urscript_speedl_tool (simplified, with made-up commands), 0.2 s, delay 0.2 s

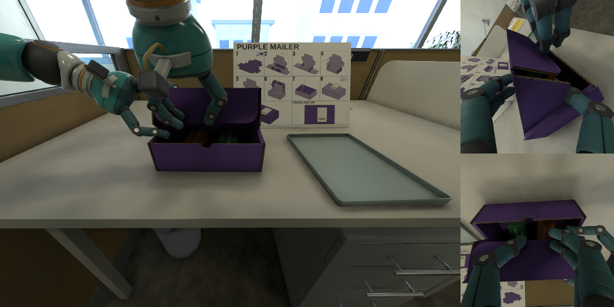R -67 94 273, 0 89 46, -100 0 1, 37, tips 0 -27 145, 12 26 146, -12 28 147. L -132 111 338, 91 42 -1, -34 70 -63, 72, tips 0 45 145, 12 -44 147, -12 -45 147. Base. Head 0 32. Camera 222, 0 53 85, 100 0 0

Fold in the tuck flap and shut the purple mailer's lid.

right: speedl(in_tool([0.003, -0.002, -0.008, -0.01, 0.04, -0.01]), a=5)
right: rq_move(180)
right: set_thumb([0.000, 0.000, 0.000])
right: set_index([0.000, 0.000, 0.000])
right: set_middle([0.000, -0.005, 0.000])
left: speedl(in_tool([0.000, 0.000, 0.000, 0.00, 0.00, 0.00]), a=5)
left: rq_move(84)
left: set_thumb([0.000, 0.000, 0.000])
left: set_index([0.000, 0.000, 0.000])
left: set_middle([0.000, 0.000, 0.000])
set_base([0.000, 0.000, 0.00])
set_head([0.00, 0.00])
